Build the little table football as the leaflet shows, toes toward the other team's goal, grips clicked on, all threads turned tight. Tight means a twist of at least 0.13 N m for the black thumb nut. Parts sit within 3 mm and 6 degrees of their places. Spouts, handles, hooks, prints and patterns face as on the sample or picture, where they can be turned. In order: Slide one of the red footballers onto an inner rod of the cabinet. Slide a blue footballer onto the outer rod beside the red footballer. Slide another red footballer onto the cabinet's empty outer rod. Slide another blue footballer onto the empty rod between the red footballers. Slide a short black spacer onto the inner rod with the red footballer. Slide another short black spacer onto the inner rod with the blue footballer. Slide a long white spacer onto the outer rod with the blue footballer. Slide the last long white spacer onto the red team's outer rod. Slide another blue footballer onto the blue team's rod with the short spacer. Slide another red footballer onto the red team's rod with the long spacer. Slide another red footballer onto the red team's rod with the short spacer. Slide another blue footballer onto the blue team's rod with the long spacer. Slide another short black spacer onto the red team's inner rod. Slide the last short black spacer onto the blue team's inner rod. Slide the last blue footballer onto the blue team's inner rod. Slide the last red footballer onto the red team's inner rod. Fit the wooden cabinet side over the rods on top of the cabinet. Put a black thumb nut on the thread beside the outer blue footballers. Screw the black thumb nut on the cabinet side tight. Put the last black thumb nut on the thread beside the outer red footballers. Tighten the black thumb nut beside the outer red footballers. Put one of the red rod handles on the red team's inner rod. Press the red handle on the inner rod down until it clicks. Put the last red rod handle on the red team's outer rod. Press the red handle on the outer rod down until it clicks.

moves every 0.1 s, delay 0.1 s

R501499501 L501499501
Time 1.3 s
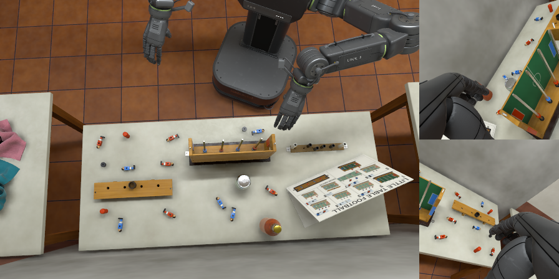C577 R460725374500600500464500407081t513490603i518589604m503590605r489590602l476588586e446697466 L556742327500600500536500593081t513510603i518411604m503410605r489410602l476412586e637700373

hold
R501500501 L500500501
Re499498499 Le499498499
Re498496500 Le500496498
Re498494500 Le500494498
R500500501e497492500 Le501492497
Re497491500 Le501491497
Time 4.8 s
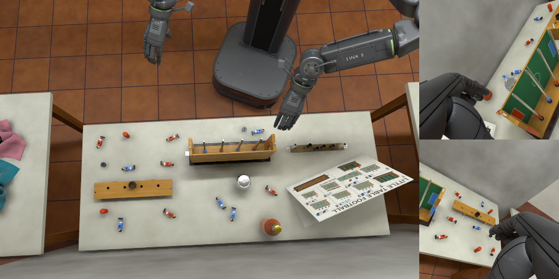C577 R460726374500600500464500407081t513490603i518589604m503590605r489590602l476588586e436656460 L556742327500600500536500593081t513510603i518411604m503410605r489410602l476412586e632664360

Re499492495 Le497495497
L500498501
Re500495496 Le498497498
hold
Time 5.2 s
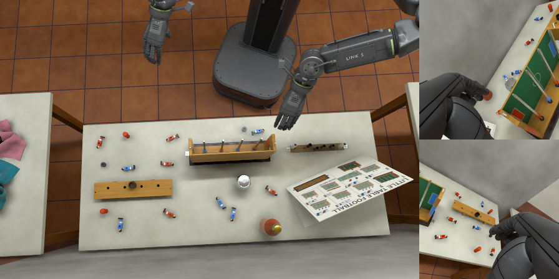C577 R460726374500600500464500407081t513490603i518589604m503590605r489590602l476588586e436654459 L556742327500600500536500593081t513510603i518411604m503410605r489410602l476412586e631662360

hold
L501499501
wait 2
R502504501499497497500t500505501i500495501m500494500r500495500l500496502e496509503 L502497499500504500500e506503501
R504511501498493495500t500511501i500489501m500489500r500489500l500492504e492520507 L504496498501509500500e512507503
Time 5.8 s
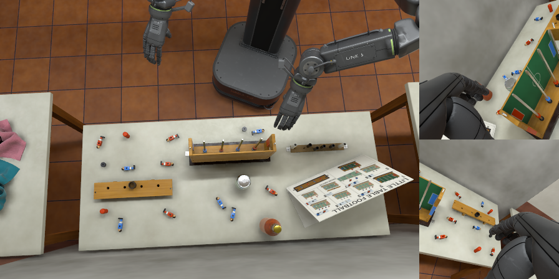C577 R460726374500600500464500407081t513490603i518589604m503590605r489590602l476588586e436654459 L556742327500600500536500593081t513510603i518411604m503410605r489410602l476412586e631662359

R511528501497486493500t500511501i500487501m500488500r500488500l500492504e489534506 L509494494502515499500e520509506
R518544501497481492500t500512500i500489500m500488500r500488500l500494503e490542501 L513492492502519498500e523510507
R526557502498479493500t500511500i500489500m500488500r500488500l501492502e492546493 L517491490500522498500e526509510
R530562503499479496500t500505500i500499500m500499500r500494500l501493502e495547487 L520491489499523497500e527510511
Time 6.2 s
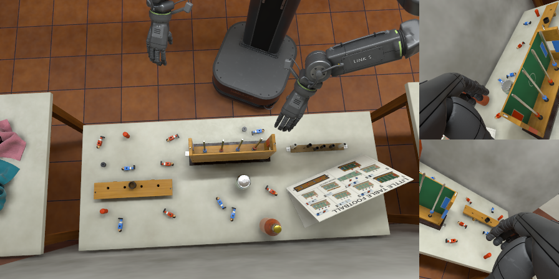C577 R464735373508600499479500402058t513504605i518574606m503575605r490575602l476579590e432666459 L559740325502600502551497586081t513510603i518411604m503410605r490410602l476412586e639665362

R535564505499479499500t501521498i500490499m500494499r500494500l500492501e498547482 L522491490498524497500e526509512
R538564506499480501500t500503500i500497500m500496500r500497500 L524492491498524497500e524509512
R541563508499482503500t501512498i500493499m500494499 L524493492497524497500e520507511
R543561509499483506500t500494500i500501500m500498500 L525495493496524497500e518504511
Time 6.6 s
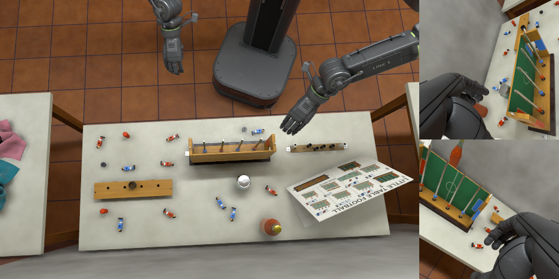C577 R473754374510600500500500400037t513517604i518566605m503569605r490568602l477570592e432677455 L565738322505600500570497571081t513510603i518411604m503410605r490410602l476412586e645667365

R545560510499486510500 L526496495495523496500
R545555511498490513500t499494501 L527498496495523497500
R537542509498494514500 L527499498494523497500
R526525507497497512500 L527500499493523497500
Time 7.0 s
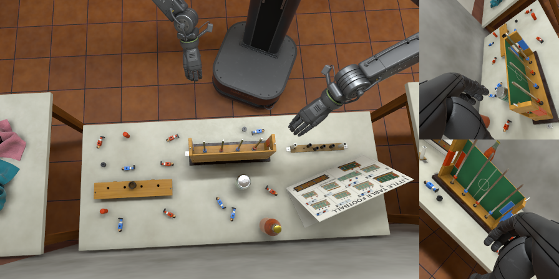C577 R489776377498600500517501402042t513512604i518567605m503567605r490567602l477569592e437694441 L574736319508599492588497548081t513510603i518411604m503410605r490410602l476412586e653670370

R514511504498499508500 L527501500492523497500
L526503501492523498500
L526504503492523499500
R500500501 L525505503492523500500
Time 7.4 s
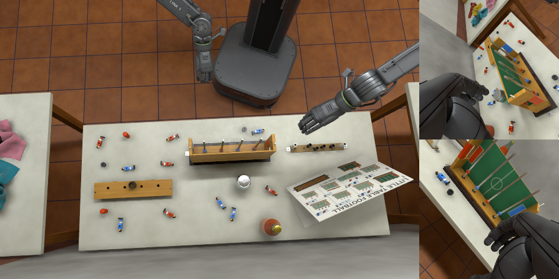C577 R493781379489599498519500402042t513512605i518567605m503567605r490567602l477569592e439698438 L583737318507598482597497524081t513510603i518411604m503410605r490410602l476412586e659673375

L525506504491522500500
L522506504490521501500
L516505505491518501500
L510503504492514501500
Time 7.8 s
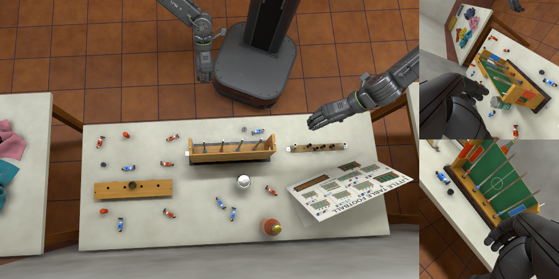C577 R493781379489599498519500402042t513512605i518567605m503567605r490567602l477569592e440698438 L591739319500596471600499499081t513510603i518411604m503410605r489410602l476412586e664677380

L505501503
hold
hold
hold
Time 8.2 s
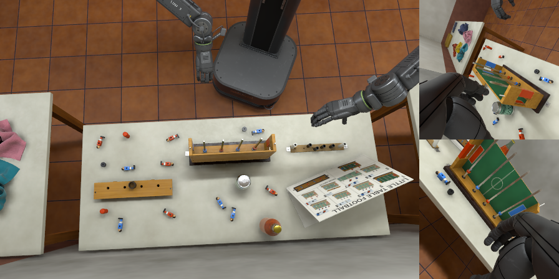C577 R493781378489599498519500402042t513512605i518567605m503567605r490567602l477569592e440698438 L592740319497594466599500490081t513510603i518411604m503410605r489410602l476412586e665678381

hold
hold
hold
R500499502 L499498503
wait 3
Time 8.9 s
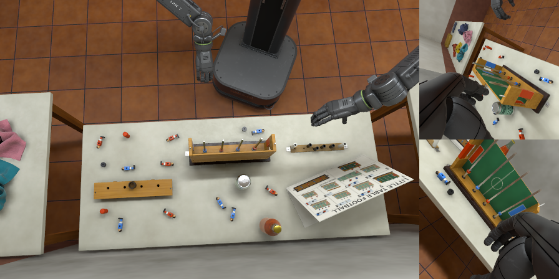C577 R493781379489599498519500402042t513512605i518567605m503567605r490567602l477569592e439698438 L592740320497594466599500490081t513510603i518411604m503410605r489410602l476412586e666677382

hold
hold
B504499500
B510496501
L499500500 B519493503
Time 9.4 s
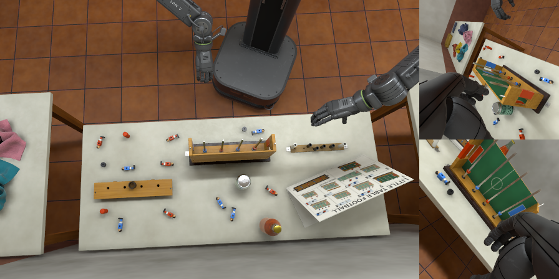C577 R493780378488599498519500402042t513512605i518567605m503567605r490567602l477569592e439698438 L592739319497594466599500490081t513510603i518411604m503410605r489410602l476412586e665677381

B526491504
B534489504
B540486505
B546484506
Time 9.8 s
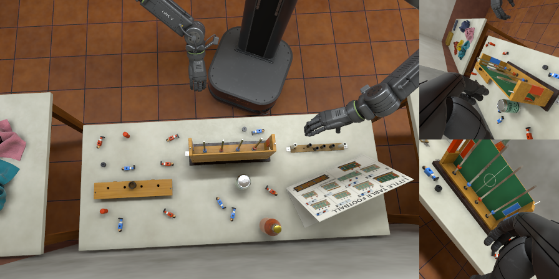C577 R485781366489599498520500402042t513512605i518567605m503567605r490567602l477569592e430698425 L584740308497594466600500491081t513510603i518411604m503410605r489410602l476412586e656677371

B550483506
B554481506
L500499501 B558480507
B560479508
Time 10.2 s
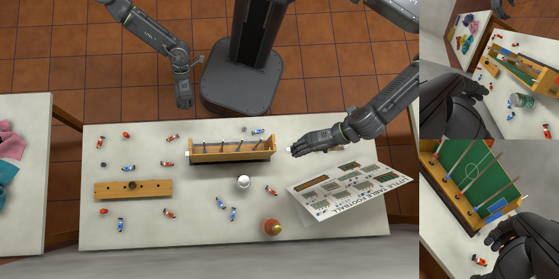C577 R473781349489599498522500402042t513512605i518567605m503567605r490567602l477569592e419698410 L574740293498594466600500493081t513510603i518411604m503410605r489410602l476412586e647677359

B561479508
B560479508
B559480507
B557481507
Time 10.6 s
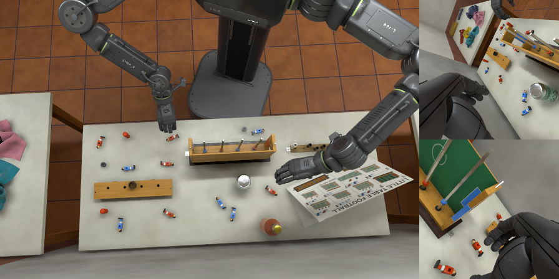C577 R457781324489599498524500403042t513512605i518567605m503567605r490567602l477569592e400698381 L559740270499594466600499495081t513510603i518411604m503410605r489410602l476412586e629677336

B555482507
B550483507
B545484506
B539486505
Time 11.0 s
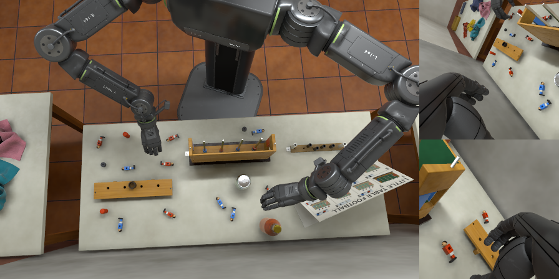C577 R445781305489599498526500403042t513512605i518567605m503567605r490567602l477569592e387698361 L548740253500594466600499497081t513510603i518411604m503410605r489410602l476412586e617677321

B533489504
B525491503
B518494502
B510496501
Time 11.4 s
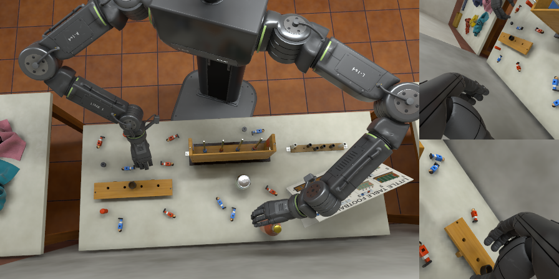C577 R439781294489599497527500404042t513512605i518567605m503567605r490567602l477569592e380698350 L543740244500594466600499498081t513510603i518411604m503410605r489410602l476412586e611677312

hold
hold
hold
hold
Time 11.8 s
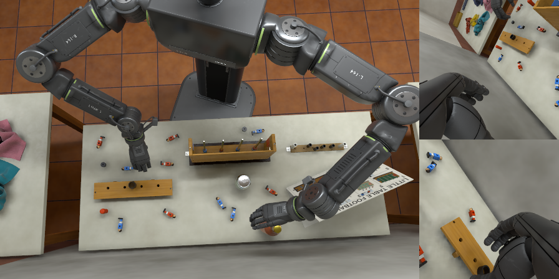C577 R439780294489599497527500404042t513512605i518567605m503567605r490567602l477569592e380698349 L542739244500594466600500498081t513510603i518411604m503410605r489410602l476412586e610677311

hold
hold
hold
hold
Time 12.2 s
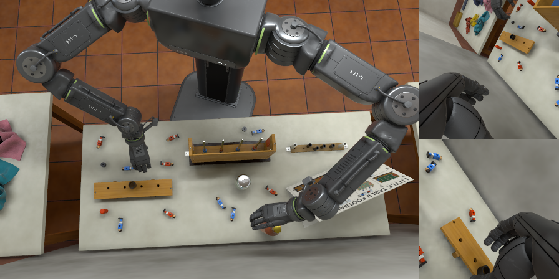C577 R439781294489599497527500404042t513512605i518567605m503567605r490567602l477569592e380698349 L542740243500594466600500498081t513510603i518411604m503410605r489410602l476412586e610677311

R505509502500503500500
R510520503500506499500
R519534502501510498500
R525544502501513496500e526540486
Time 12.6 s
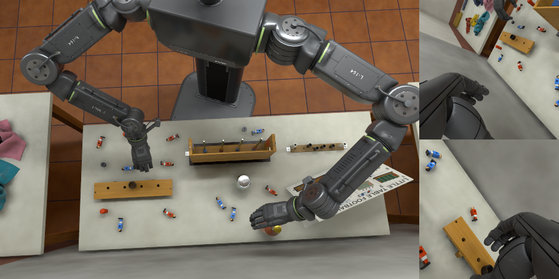C577 R441786294490599498522501402042t513512605i518567605m503567605r490567602l477569592e383703347 L542740243500594466600500498081t513510603i518411604m503410605r489410602l476412586e610677311

R530550501501515495500e532545486
R531550500500515493500e534546490
R526543500499513493500e529539495
R518533500499510494500
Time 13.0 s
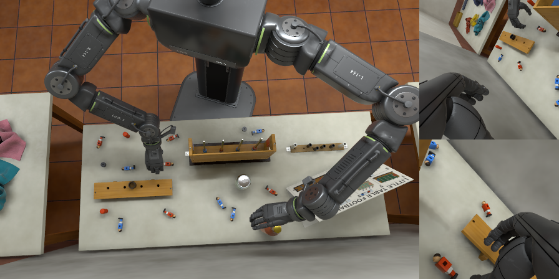C577 R451802294496600501505501400042t513512605i518567605m503567605r490567602l477569592e393717343 L542740243500594466600500498081t513510603i518411604m503410605r489410602l476412586e610678311

R510520500499506496500
hold
R501503501
hold
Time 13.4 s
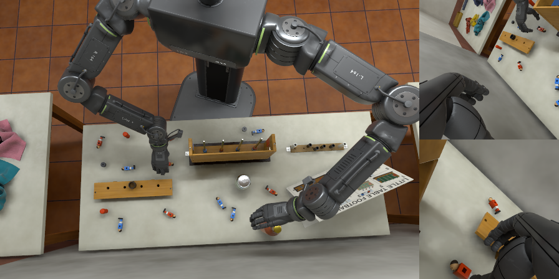C577 R454807294500600500500500400042t513512605i518567605m503567605r490567602l477569592e396722343 L542740243500594466600500498081t513510603i518411604m503410605r489410602l476412586e610678311

hold
hold
R499509502t500505500i500495500m500496500r500495500l500496500
R499519502500501499500
R500529503t500505500i500495500m500496500r500495500l500496500
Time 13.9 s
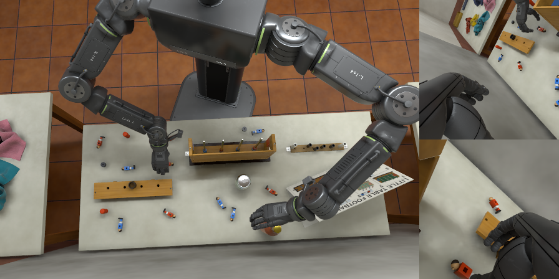C577 R454810294500600500500500400036t513515605i518563605m503564605r490564602l477566592e397723344 L542740243500594466600500498081t513510603i518411604m503410605r489410602l476412586e610678311

R500531503t500505500i500495500m500496500r500495500l500496500
R500528503t500505500i500495500m500496500r500495500l500496500e514514502
R499522502499500500500t500505500i500495500m500496500r500495500l500495500e512510500
R499513501t500505500i500495500m500496500r500495500l500495500e508506500
